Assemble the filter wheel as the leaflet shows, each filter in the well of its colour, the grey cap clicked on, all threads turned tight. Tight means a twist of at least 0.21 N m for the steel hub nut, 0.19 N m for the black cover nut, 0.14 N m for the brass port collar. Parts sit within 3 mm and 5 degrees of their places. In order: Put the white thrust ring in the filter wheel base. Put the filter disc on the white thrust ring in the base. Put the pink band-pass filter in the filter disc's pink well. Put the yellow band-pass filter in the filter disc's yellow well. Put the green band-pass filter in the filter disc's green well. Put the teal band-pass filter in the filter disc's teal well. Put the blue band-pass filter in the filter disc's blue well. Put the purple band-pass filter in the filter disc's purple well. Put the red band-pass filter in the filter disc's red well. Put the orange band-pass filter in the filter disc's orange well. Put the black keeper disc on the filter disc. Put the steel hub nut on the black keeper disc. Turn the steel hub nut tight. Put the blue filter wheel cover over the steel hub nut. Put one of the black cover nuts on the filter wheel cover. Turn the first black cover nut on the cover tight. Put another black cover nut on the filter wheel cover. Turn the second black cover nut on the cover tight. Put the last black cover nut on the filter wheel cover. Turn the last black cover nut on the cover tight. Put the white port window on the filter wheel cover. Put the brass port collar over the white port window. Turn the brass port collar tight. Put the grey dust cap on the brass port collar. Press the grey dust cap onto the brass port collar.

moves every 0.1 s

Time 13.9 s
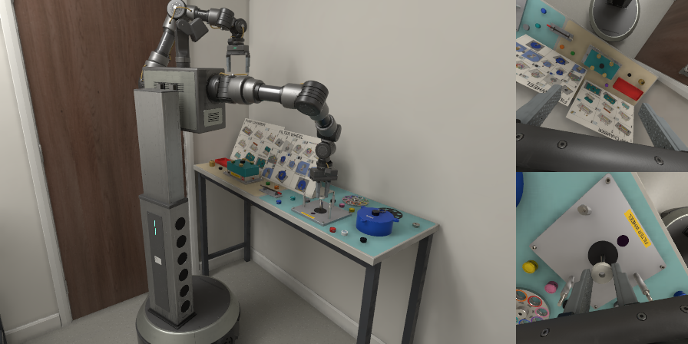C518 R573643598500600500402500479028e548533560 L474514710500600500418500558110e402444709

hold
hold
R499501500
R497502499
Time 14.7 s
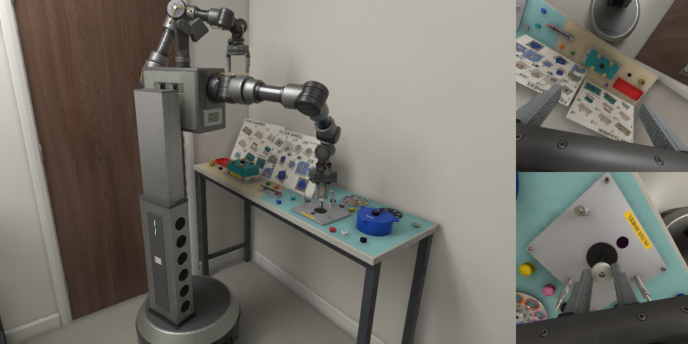C518 R572646598500600500402500479028e549533560 L474514710500600500418500558110e402444709

R500506500
R500506500
R499506501
R499506501
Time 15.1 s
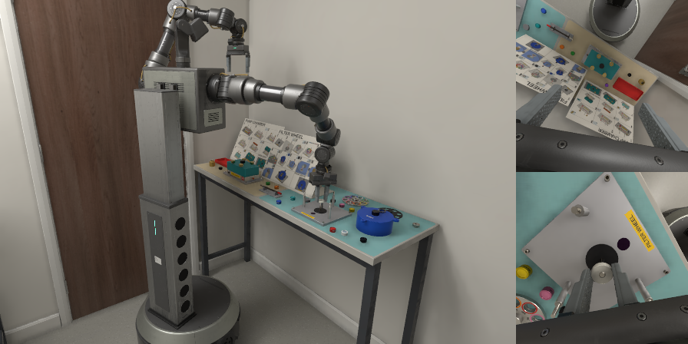C518 R572648598500600500402500479028e550534562 L474514710500600500418500558110e402444709

R500506501
R500506501
R500506501
R500506501
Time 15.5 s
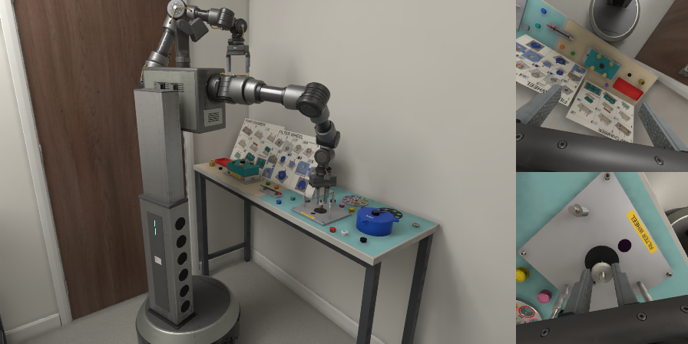C518 R572651598500600500402500479028e551534563 L474514710500600500418500558110e402444709

R500506501
R500506501
R500506501
R500506501
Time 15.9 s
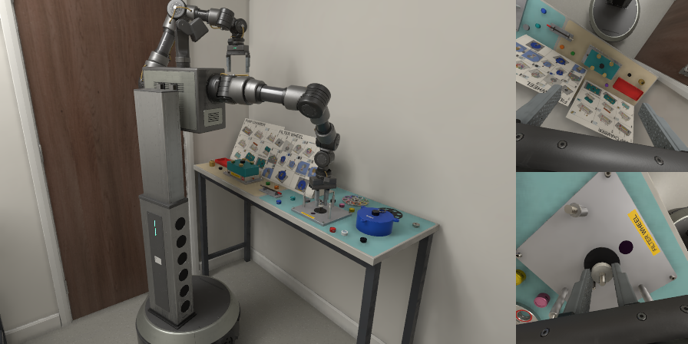C518 R572653598500600500402500479028e552535565 L474514710500600500418500558110e402444709

R500506501
R500506501
R500506501
R500506501
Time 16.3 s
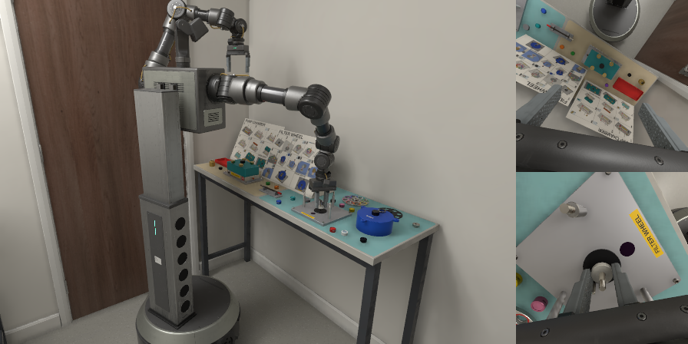C518 R572656598500600500402500479028e552536566 L474514710500600500418500558110e402444709

R500506501
R500507501
R500507501
R500506501
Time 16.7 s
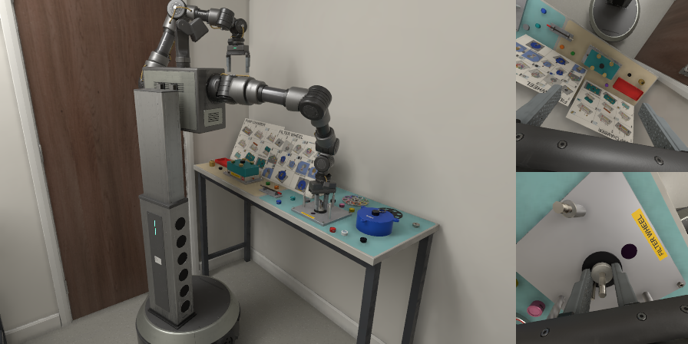C518 R572658598500600500402500479028e553537568 L474514710500600500418500558110e402444709

hold
R500500500
hold
hold
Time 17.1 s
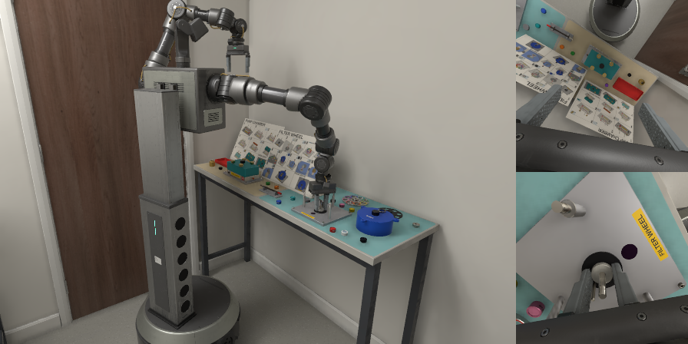C518 R572658598500600500402500479029e553537568 L474514710500600500418500558110e402444709

hold
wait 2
R500500501500500500510
R500498501
R500490501
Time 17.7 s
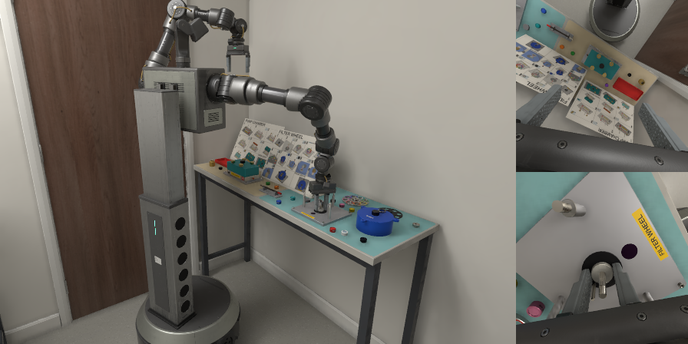C518 R572658598500600500402500479038e553537568 L474514710500600500418500558110e402444709

R500480500
R499467500
R499459499
R499461500
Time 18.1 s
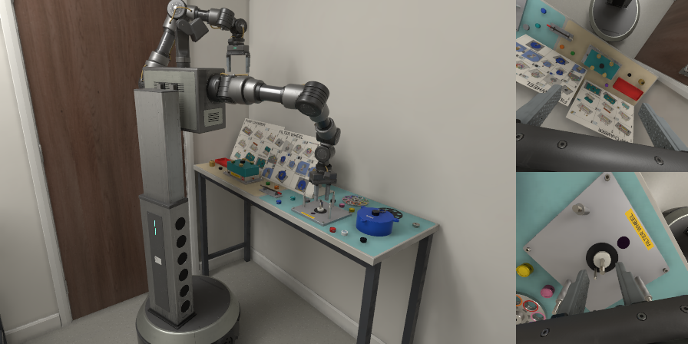C518 R572645598500600500402500479039e550533561 L474514711500600500418500558110e402444709

R499472499
R500485500
hold
hold
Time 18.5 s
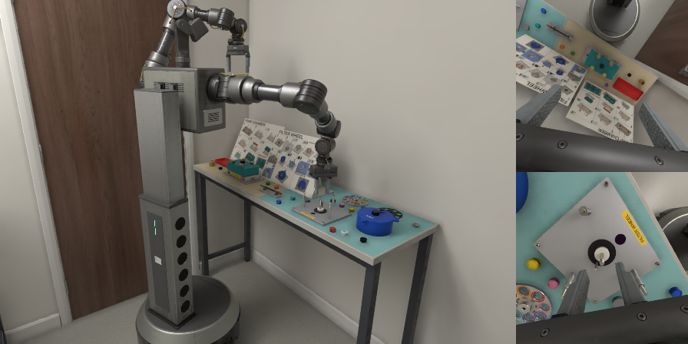C518 R572640598500600500402500479039e547531558 L474514711500600500418500558110e402444709

hold
hold
B498500498
B492500490
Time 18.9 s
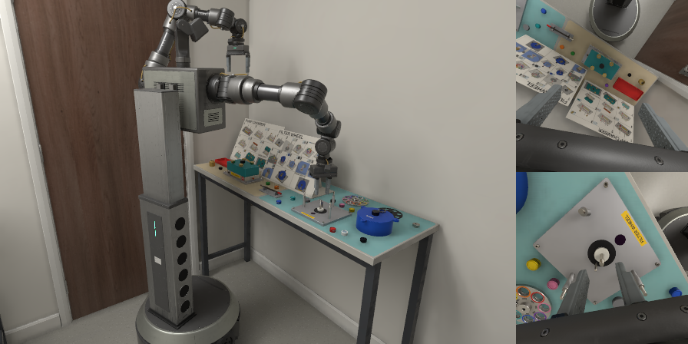C518 R572640597500600500402500480039e547531558 L474514710500600500418500558110e402444709

B482500478
R498499497 B472501466
R497499494 L497498493 B463501456
B456502447
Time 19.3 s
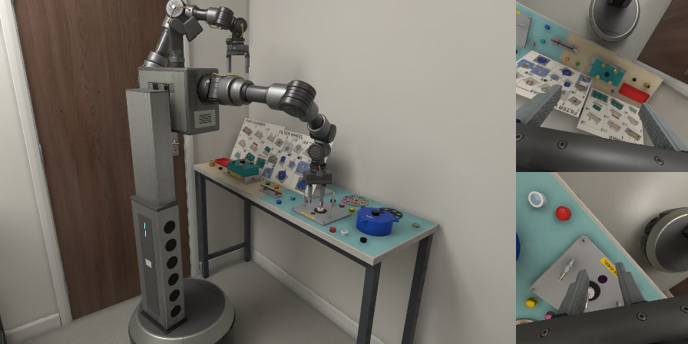C518 R559640571499600500401499490039e533531537 L474515693500600500425500566110e402444701

L497498495 B449503438
R498499499 B443504431
R499499500 B438504427
B434505423
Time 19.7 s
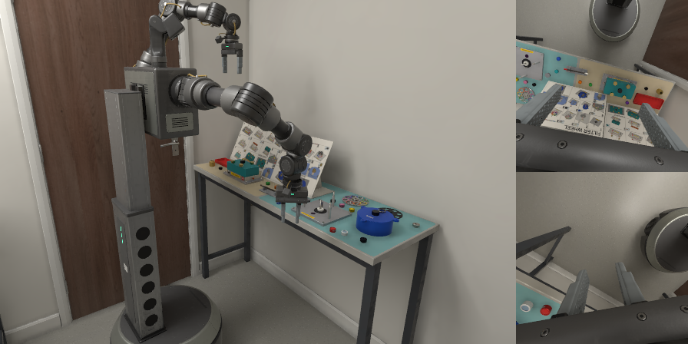C518 R525640522499600500401499511039e494531497 L468514660499600500440500580110e399444683

R497498499 B433505420
B431505419
B432505421
B434505422
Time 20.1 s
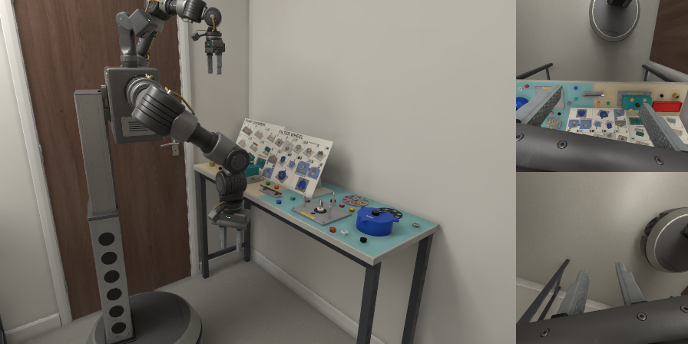C518 R474640476500600500406500534039e439531459 L451514623500600500461500592110e390444663

B439505427
B443504433
B447503440
B455503448
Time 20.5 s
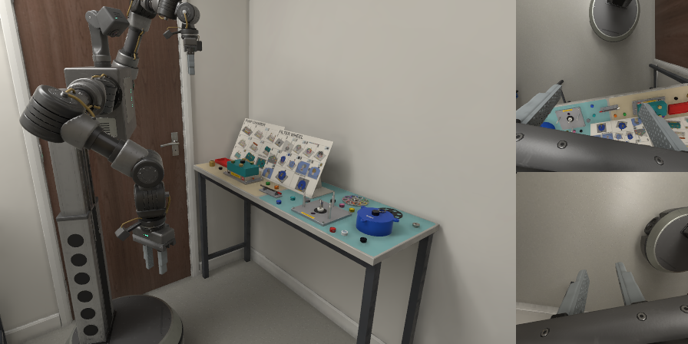C518 R426640449500600500414500551039e386531439 L431514598500600500479500598110e379444648

B463502456
R502500502 B472502467
L504501503 B481501480
B490501489
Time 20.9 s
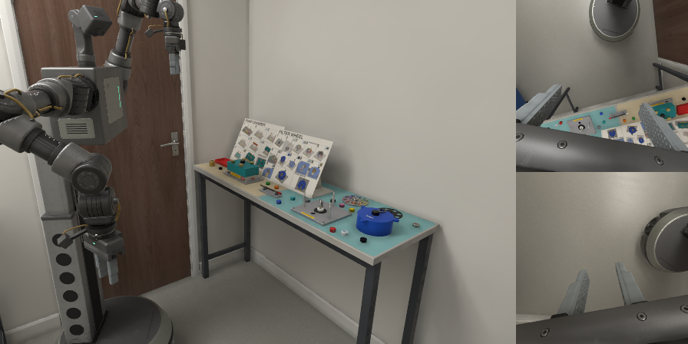C518 R402640440500600500419500559039e357531432 L420514588500600500488500599110e372444641

R505500502 L505502504 B500501496
B509501495
B517501491
B525500486
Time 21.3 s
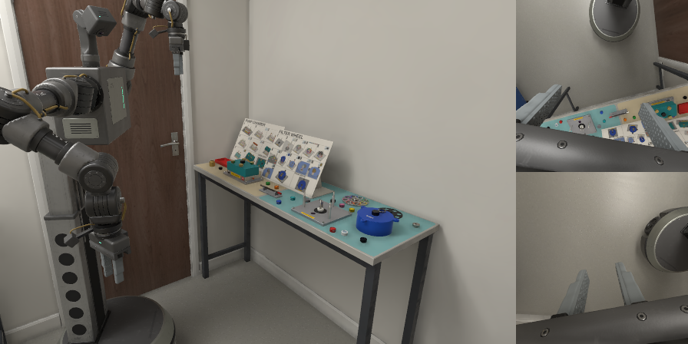C518 R407639441500600500419500559039e360531433 L425514589500600500488500599110e375444642

B533500481
B540500479
R501500500 B546499478
B552499475
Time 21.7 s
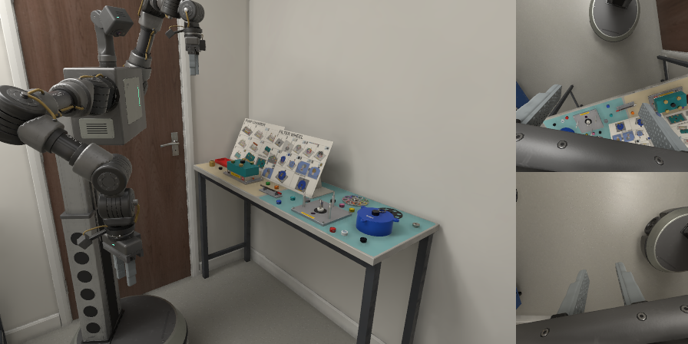C518 R416639438500600500422500563039e368531433 L442514585500600500494500600110e393444641

L502500500 B559499474
B564498474
B567498471
B570498471
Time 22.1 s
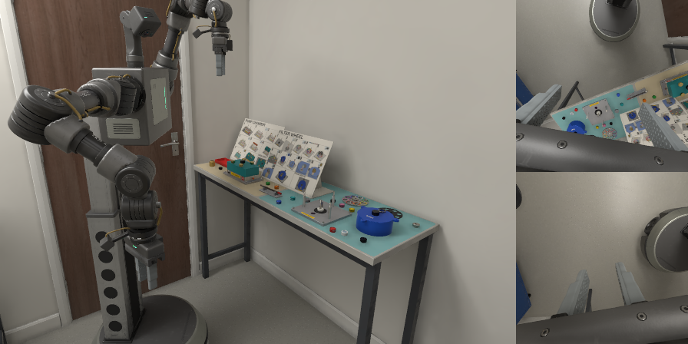C518 R432639435500600500427500568039e383531432 L469514579500600500500500600110e422444638

B573497472
B574497470
B575497471
B574497473
